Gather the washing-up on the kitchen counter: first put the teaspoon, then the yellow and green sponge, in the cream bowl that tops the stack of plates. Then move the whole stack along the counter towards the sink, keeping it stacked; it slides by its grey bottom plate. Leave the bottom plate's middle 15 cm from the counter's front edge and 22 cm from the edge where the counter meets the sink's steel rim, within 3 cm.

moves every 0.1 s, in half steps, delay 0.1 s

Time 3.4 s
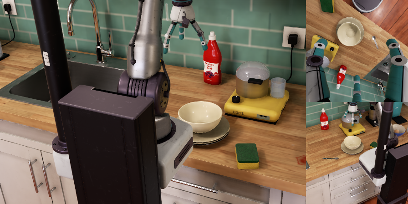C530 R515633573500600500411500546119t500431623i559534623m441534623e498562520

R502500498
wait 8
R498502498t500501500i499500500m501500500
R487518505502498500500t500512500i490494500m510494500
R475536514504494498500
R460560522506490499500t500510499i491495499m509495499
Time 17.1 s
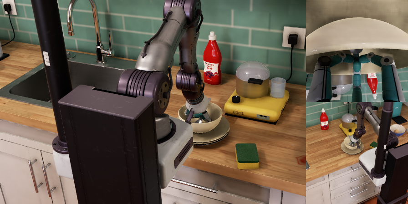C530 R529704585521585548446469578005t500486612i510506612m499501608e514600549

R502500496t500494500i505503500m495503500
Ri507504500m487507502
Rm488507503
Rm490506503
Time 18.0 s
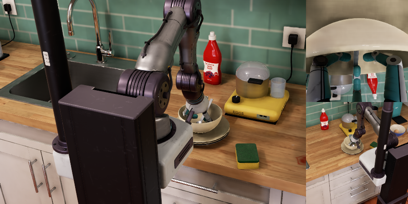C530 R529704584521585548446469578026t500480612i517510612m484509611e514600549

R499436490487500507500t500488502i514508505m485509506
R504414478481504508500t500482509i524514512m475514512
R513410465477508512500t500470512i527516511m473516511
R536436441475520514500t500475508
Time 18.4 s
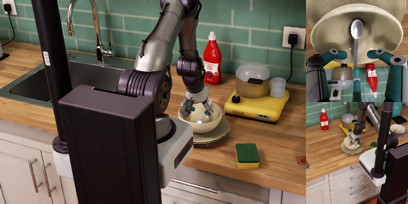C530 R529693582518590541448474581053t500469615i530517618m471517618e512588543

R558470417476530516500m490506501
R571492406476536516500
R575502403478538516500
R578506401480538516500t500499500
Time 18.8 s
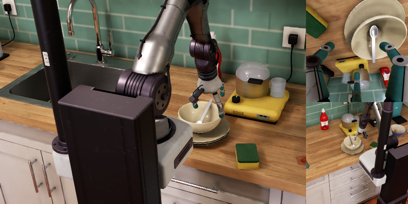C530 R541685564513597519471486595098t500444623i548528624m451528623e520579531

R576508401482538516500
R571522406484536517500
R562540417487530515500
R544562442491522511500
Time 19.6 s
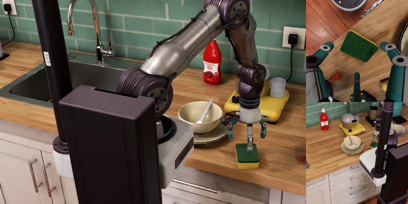C530 R560701537500600500507500600099t500443623i548528624m451528623e541593524

hold
hold
R500500498
R500504498
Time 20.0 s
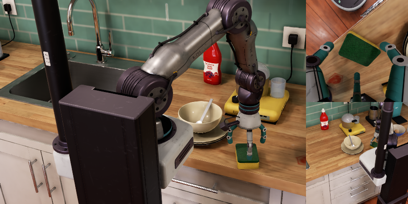C530 R560705537500600500507500600099t500443623i548528624m451528623e542595524

R500520498
R500538498
R500544498
R500538498
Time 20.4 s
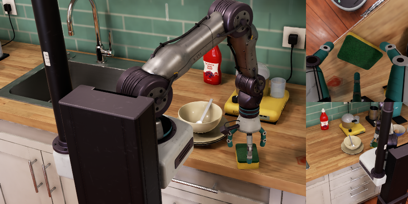C530 R560710537500600500507500600099t500443623i548528624m451528623e544602526

R500522498
hold
hold
hold
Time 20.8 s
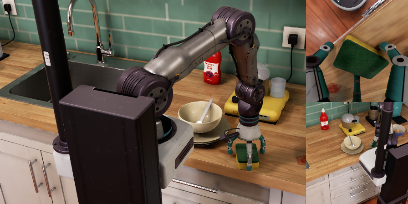C530 R560714537500600500507500600099t500443623i548528624m451528623e545604526

hold
hold
R498500500
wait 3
Rt500513500i491495500m510494500
hold
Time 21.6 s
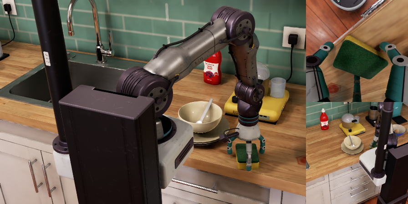C530 R560715537500600500507500600099t500443623i548528624m451528623e545604526

Ri491495500m510494500
Rt500504499i490495495m510494494
Rt500503499i490494492m510494492
Rt500504497i495497495m505497495
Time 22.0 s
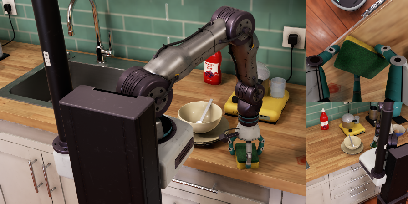C530 R560715537500600500507500600074t500456623i538522623m463522622e545604526

Rt500507494i495497495m505497496
Rt500507495
Rt500507495
Rt500505500i493496499m507496499
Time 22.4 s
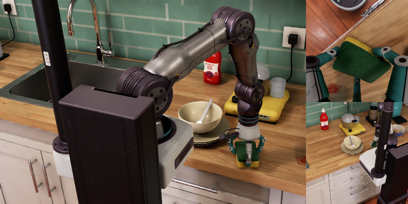C530 R560715537500600500507500600065t500460618i534519616m467519616e545604526

Rt500508500i489493498m511494497
Rt500511499i485492496m514492496
R498488498
R498470498t500508497m511494496
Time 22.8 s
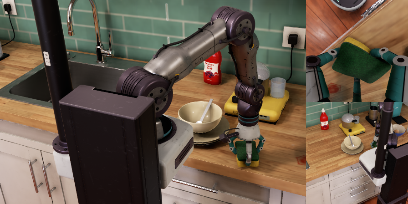C530 R560715537500600500507500600055t500465618i529517615m471517615e545604526

R500444500
R502418500m507496496
R496404504500494500500t500504498i495497497m505497497
R487400515500486500500t500502498i496498497m503498497
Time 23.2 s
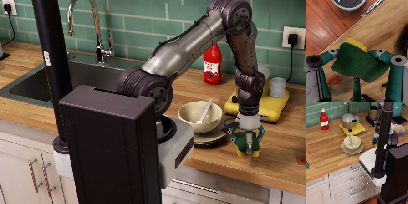C530 R560703537500600500507500600048t500467617i526515614m474515614e541594524

R475414534500472502500i498499497m502499498
R459440550498454502500t500502498
R450464564500444500500t500502498i498499498m503498498
R448484565500442500500m503498498
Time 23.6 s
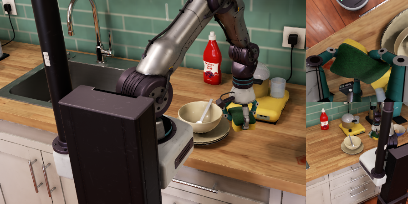C530 R554685544500600500486500599052t500466616i528516613m472516613e531581524

R448496565500442500500t500502499
R450500564500442500500
R450500564500442500500i497498499m503498499
R448500563500442500500t500502499
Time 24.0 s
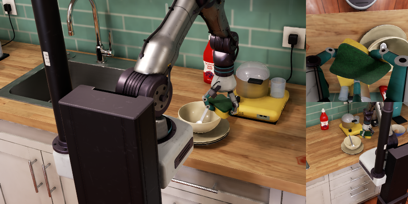C530 R543683559500600500445500583055t500465615i529517612m471517612e522581532

R450502564500442500500
R452504560500444500500
R462510547502456500500
R475522528502472500500
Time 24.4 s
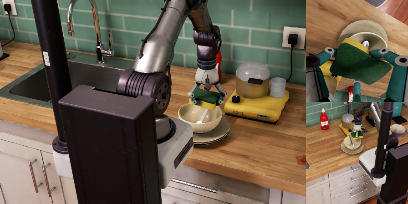C530 R530684575500600499412500548056t500464615i530517612m470517612e513585541

R489522513502486500500
R498510504
hold
hold
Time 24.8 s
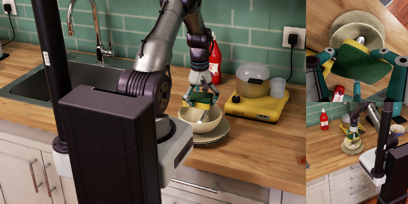C530 R528687578500600500408500540057t500464615i530517612m470517612e513588543

hold
hold
hold
R502498496
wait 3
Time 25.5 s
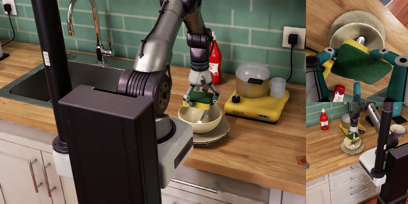C530 R528687578500600500408500540057t500464615i530517612m470517612e513588543

R500522496
R500544496
R502554498
R502554498
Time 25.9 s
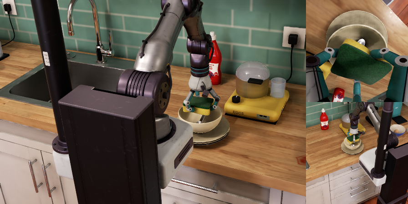C530 R528695578500600500408500540057t500464615i530517612m470517612e514593546

R500542496
R500526496
R500512496
hold
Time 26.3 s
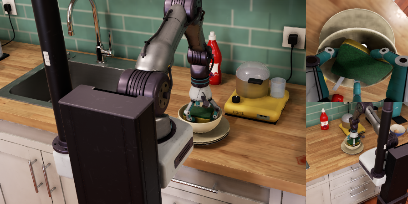C530 R528702578500600500408500540057t500464615i530517612m470517612e515598548

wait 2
Rt500502500i498499500m502499500
Rt500497505i503502506m497502506
Rt500491508i507504509m491505510
Rt500490507i509505509m490506509
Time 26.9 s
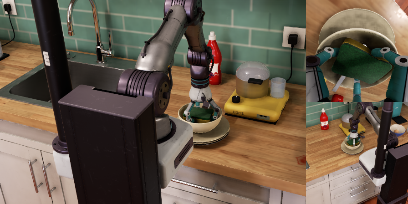C530 R528702578500600500408500540069t500459620i535520618m465520618e515598548

Rt500492504i508505506m492505506
Rt500496501m496502502
Rt500498500i502501501m500500501
Rt500494500i494496499m506496500
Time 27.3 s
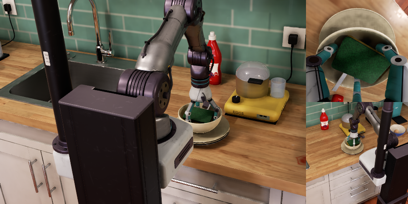C530 R528702578500600500408500540085t500451624i542524624m457525623e515598548

Rt500501500i486492498m513492499
Rt500509500i485491498m516491498
Rt500503500i505503500m496502500
Ri510506500m491505500
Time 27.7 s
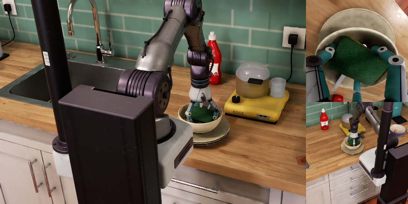C530 R528702578500600500408500540069t500453624i533519623m467519623e515598548

Rt500498499i511507500m489506500
Ri505503500
Rm499500500
hold
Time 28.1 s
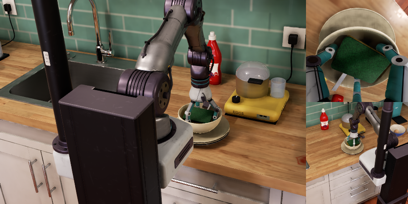C530 R528702578500600500408500540085t500452623i543525623m456525623e515598548

R500484496t500488500i512507499m492505500
R500454498t500480501i520511499m484509500
R509430493500496500500t500482500i522513496
R524418484500488500500i514508496
R549432470500476500500t500496499i504502499
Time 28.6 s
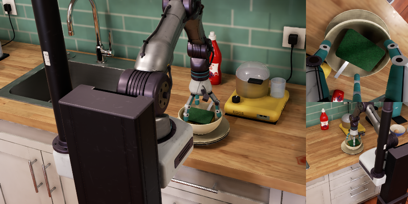C530 R529691577500600500407500538119t500433623i562536622m442534623e514588543

R574466457500462500500i497498502
R591494446500452500500t500501500i495497502
R598502445500448502500t500501500
R596504445500448502500i498499501
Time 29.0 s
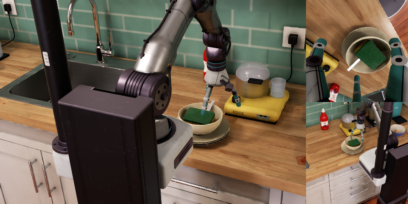C530 R543684569500600500401500513119t500431623i562536622m441534623e521586537

R594506442500448500500
R587518446500452500500
R575542455500458500500
R551564471502470500500
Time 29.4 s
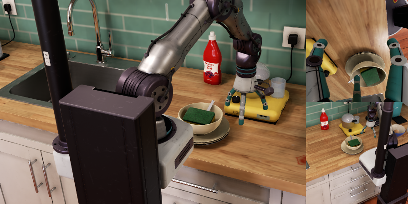C530 R563686557500600500403499475119t500432623i560535623m441534623e534590529

R521576486502484498500
R502572496502494498500
R496556500
R496534500
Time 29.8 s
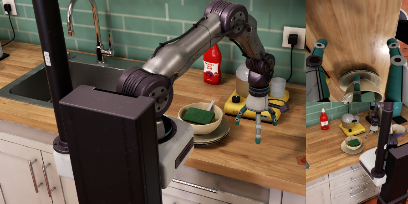C530 R570701553500600500408500461119t500432623i560535623m441534623e541602530

R498514500
R498502498500500500500
hold
hold
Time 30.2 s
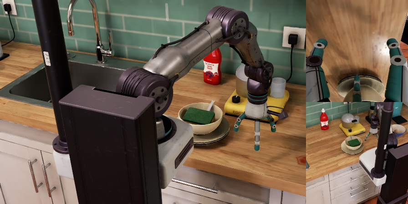C530 R569706554500600500408500461119t500432623i560535623m441534623e542605531

hold
R500500500
R498500500
hold
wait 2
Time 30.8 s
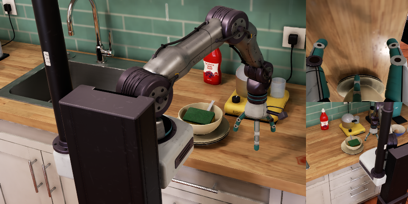C530 R569706554500600500408500461119t500432623i560535623m441534623e541605531

R498510500
R498522500
R496532502
R494538503
R487530507
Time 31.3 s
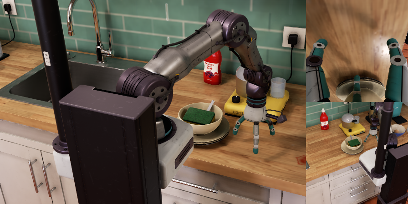C530 R569710554500600500408500461119t500432623i560535623m441534623e542609532

R479516510
R473506512
R473500512
R468498515
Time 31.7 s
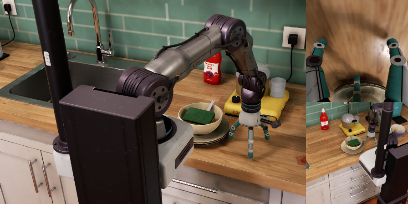C530 R564715557500600500408500461119t500432623i560535623m441534623e540611535

R460500520m497502499
R454500524m493504497
R451500526m491505497
R453498526m491505496
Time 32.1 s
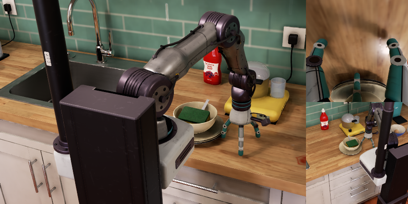C530 R557715561500600500408500461119t500432623i560535623m446531626e536610538

R458498520m490506495
R468498515m490506495
R479498508m489506495
R490498503m490506495
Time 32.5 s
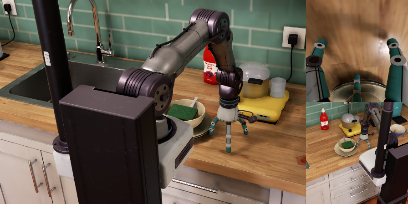C530 R549715566500600500408500461119t500432623i560535623m444532625e531609543

Rm490506495
hold
Rm490506495
Rm491505495
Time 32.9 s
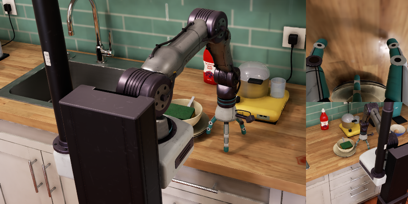C530 R548715566500600500408500461119t500431623i560535623m441534624e530609543

Rm491505495
hold
R496496500
R490496503
R481496508m492505494
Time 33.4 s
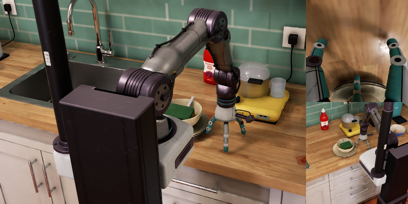C530 R547715567500600500408500461119t500431623i560535623m440535624e530609543

R468496515
R460498520
R454498524
R451498526
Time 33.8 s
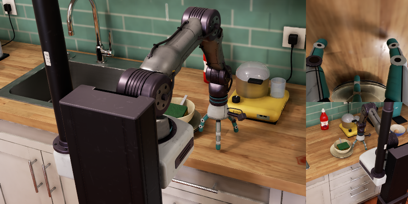C530 R539715571500600500408500461119t500431623i560535623m440534622e524609547

R451498526
R454498524
R458498522m492504496
R462498521
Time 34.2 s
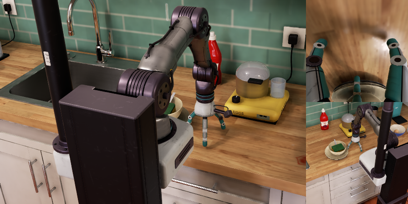C530 R530715576500600500408500461119t500431623i560535623m440535622e519609550

R470498515m493504497
R479498510
hold
hold
